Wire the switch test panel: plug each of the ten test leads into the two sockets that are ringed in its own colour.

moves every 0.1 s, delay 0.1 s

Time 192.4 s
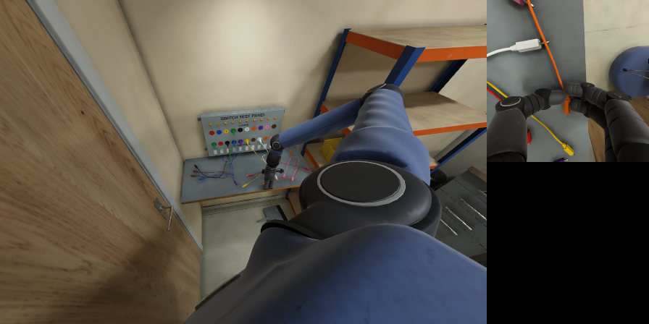C546 R539725418494600500500500400000t500486659i515502660m485513661e621564391 E456546

Rt500509495i500496497m500490495
Rt500503497i500504499m500497497
Rt500494499i500515500m500505498
Rt500491500i500519500m500509498
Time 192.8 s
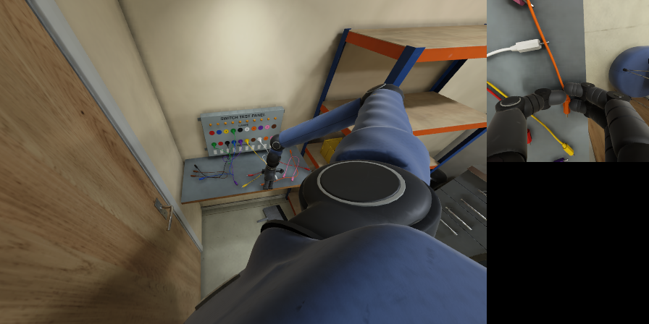C546 R539725418494600500500500400000t500486659i515503660m485513662e621564391 E456546

Rt500490501i500518501m500509499
Rt500494501i500509501
Rt500498500m500502500
hold
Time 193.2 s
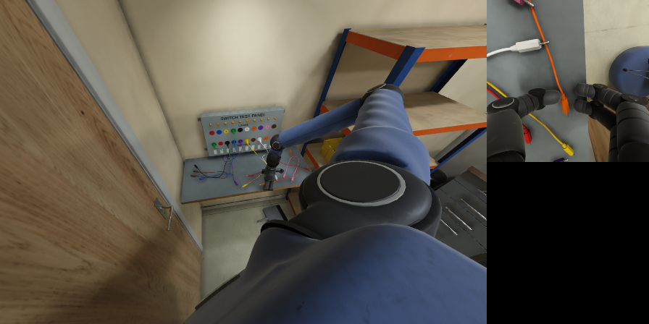C546 R539725418494600500500500400023t500477659i515522660m485522660e621564391 E456546

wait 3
R500498498
R500494498
R500486498
R502475500500498500500
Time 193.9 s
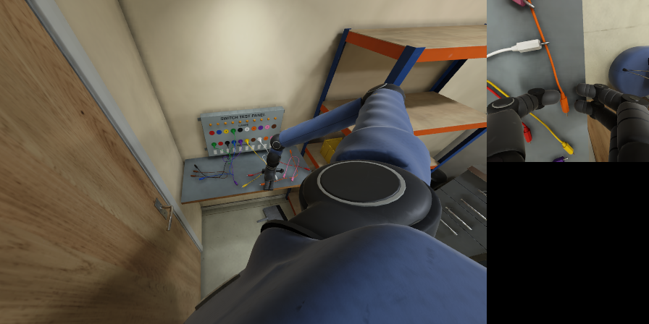C546 R539723417494600500500500400023t500476659i515522660m485522660e621564390 E456546

R505464503500495500500
R515462509499487500500
R529470517498475500500
R538482524498466500500
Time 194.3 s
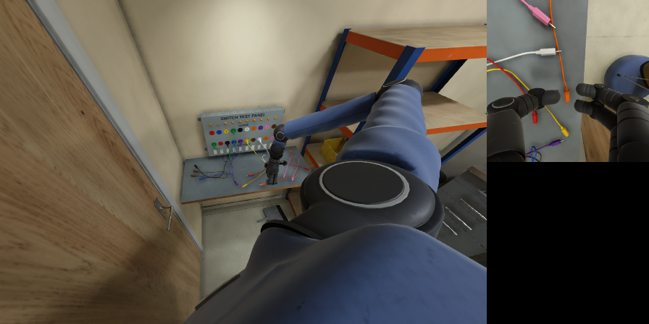C546 R546708422494600498521499402023t500476659i515522660m485522660e630557385 E456546

R540493525498463499500
R539499525498462499500
R539503525499462499500
R539506523499465498500
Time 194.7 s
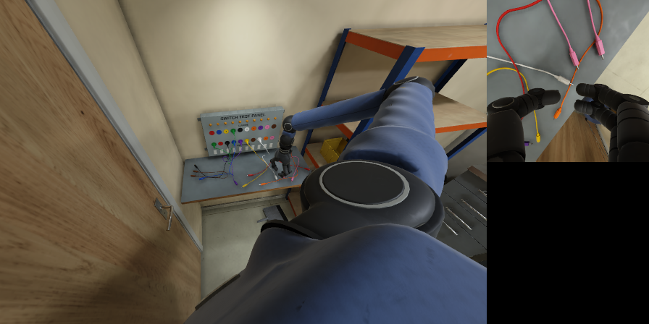C546 R561707432497600492566496425023t500476659i515522660m485522660e632556383 E456546

R532511519500472498500
R522516513500481499500
R511518505500491499500
R503515501
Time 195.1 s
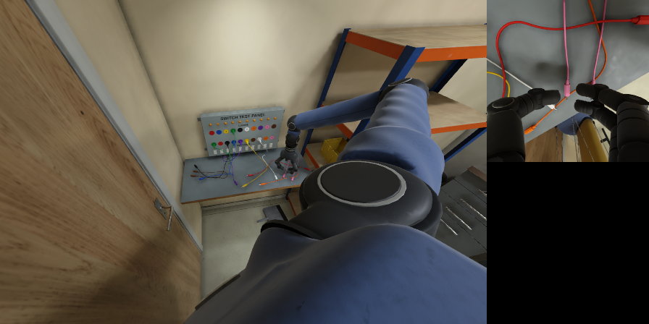C546 R574713440502600491588494453023t500476659i515522660m485522660e630557384 E456546

R500509499
R500503498501500500500e496501504
Re496500504
hold
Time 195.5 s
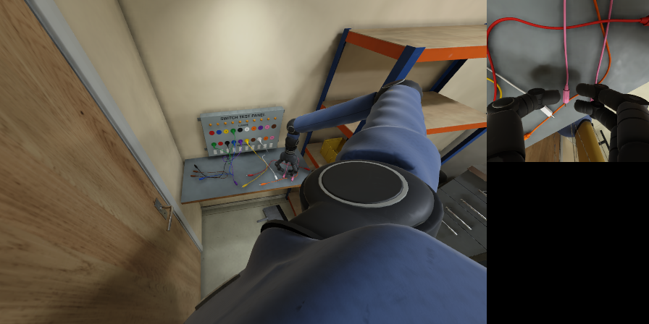C546 R574717440502600491589494454023t500476659i515522660m485522660e628559386 E456546

hold
hold
R504503505502499503500
R506509511503499505500
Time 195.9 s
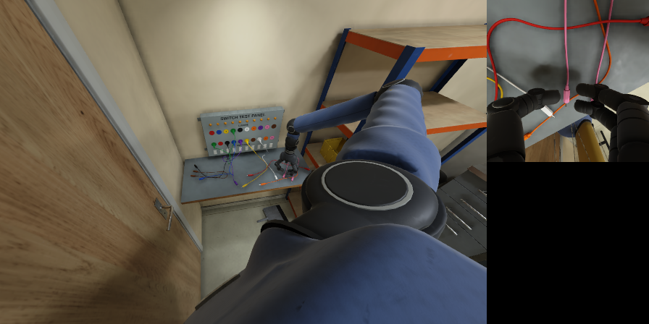C546 R574718441501600492589496455023t500476659i515522660m485522660e628559386 E456546

R505516507502500504500
R500519499
R495512491
R492502486
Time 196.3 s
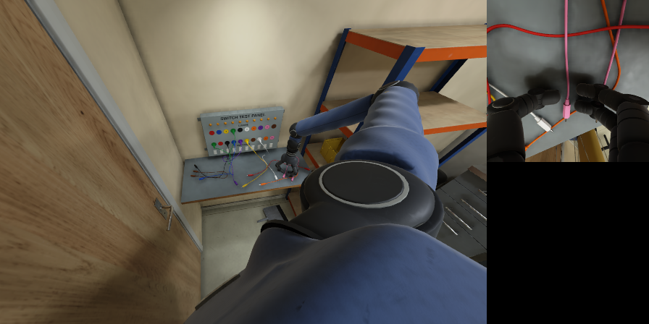C546 R575725443498600494589499455023t500477658i515522659m485522660e626560387 E456546

R494499488
R498499493
R499499496
hold
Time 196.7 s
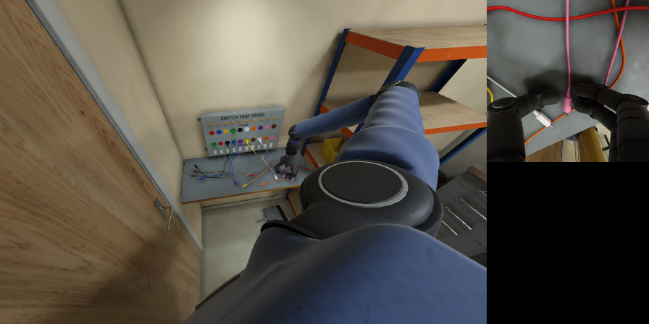C546 R573725439498600494589500455022t500477658i515521659m485522660e627560386 E456546

Ri500502502
hold
R500499499
R501499501
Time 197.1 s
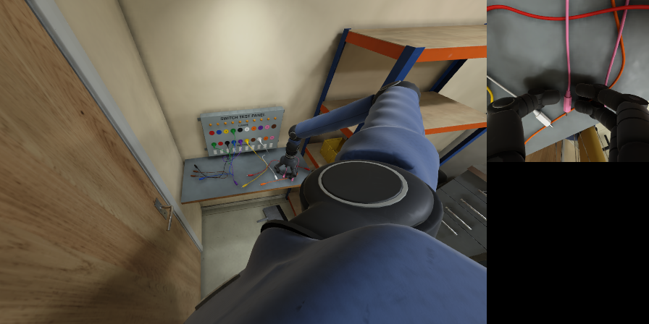C546 R573725439498600494589500455022t500476659i515521659m485522660e627560386 E456546

R502499502500499501500t500505500i500498501m500496500
R502500501i500496501
R501501500t500505500i500496501m500496501
Rt500504500i500496501m500496500
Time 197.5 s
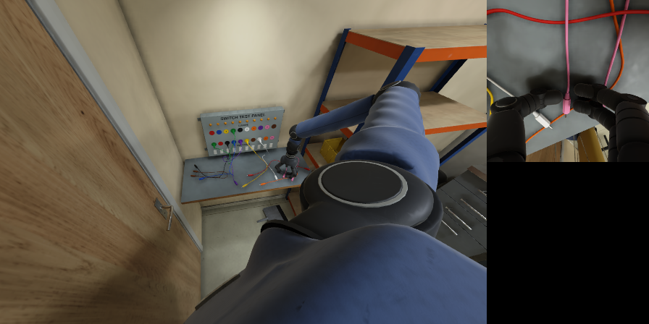C546 R574725440497600494590500455016t500480658i515518659m485519660e627560386 E456546

Ri500496501m500496500
Rt500503500i500496501m500495500
Rt500503500i500496501
Rt500503500i500496501m500496500
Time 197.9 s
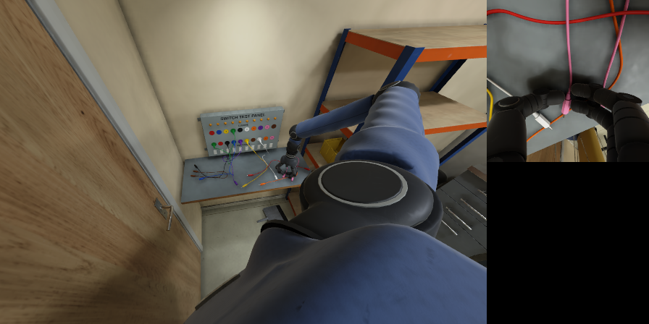C546 R574725440497600494590500455008t500484658i515514659m485515660e627560386 E456546

R499500499501500500500t500498500i500496501m500499500
Ri500496501m500501500
R499501499500500500500i500496501
Ri500496500
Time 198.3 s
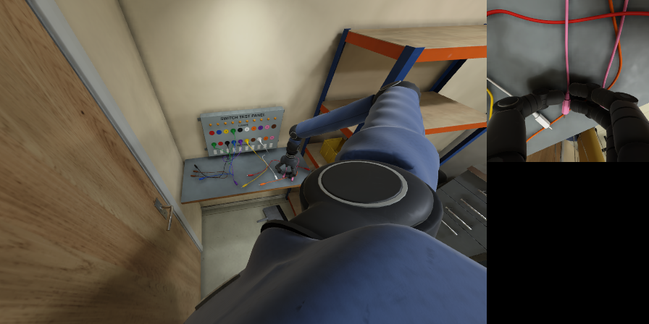C546 R574725440497600495590500455007t500483658i515510659m485514660e627560386 E456546

Ri500496501
Ri500496501
Ri500496501
Ri500496501
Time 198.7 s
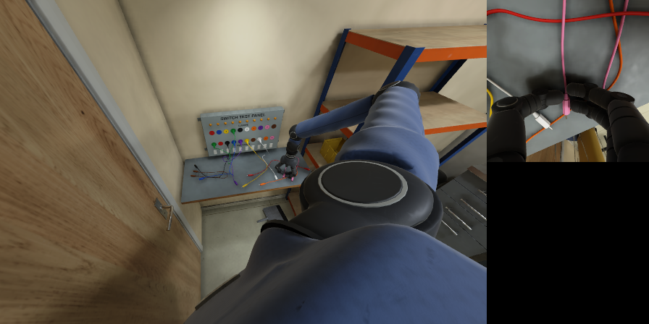C546 R574725440497600494589500455006t500482658i515506659m485515659e627560387 E456546

Rt500508497i500496498m500495498
Rt500515492i500491494m500489495
Rt500521487i500487490m500484491
Rt500519489i500487492m500484492
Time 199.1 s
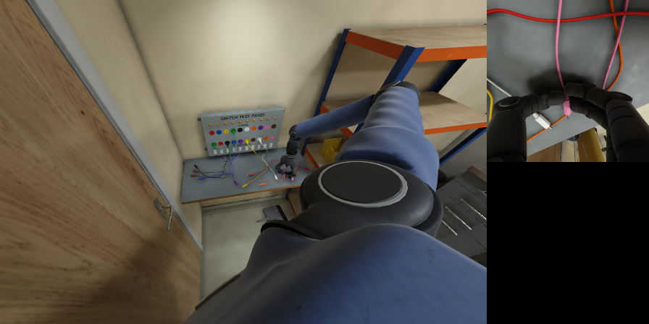C546 R574725440497600494589500455000t500486657i515504658m485514659e627560386 E456546

Ri500487492
Rt500518488i500486492
Rt500518488m500483492
hold
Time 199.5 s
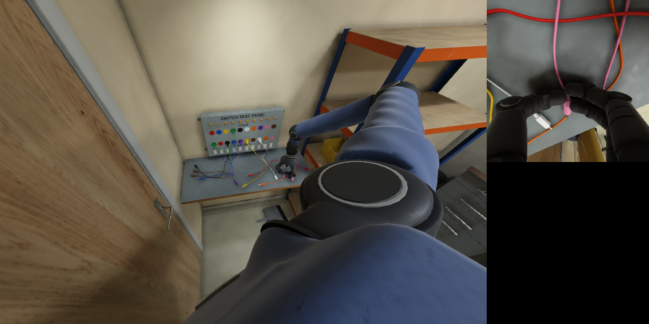C546 R574725440497600494590500455000t500487658i515503658m485514659e627560386 E456546

hold
R500499498t500519488i500486491
R500492498
R500482499
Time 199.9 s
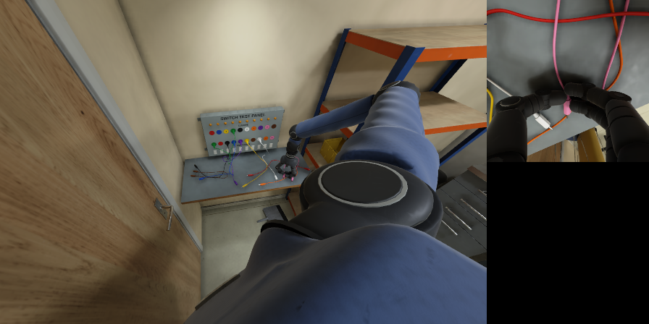C546 R574725440497600494590500455000t500487658i515503659m485513659e627560386 E456546

R500468501500504500500t500516489i500487492m500485493
R500458502500510500500t500513491i500489494m500487494
R499456505500524500500t500510494i500492496m500490496
R501460508500539499500t500512493i500490495m500488495
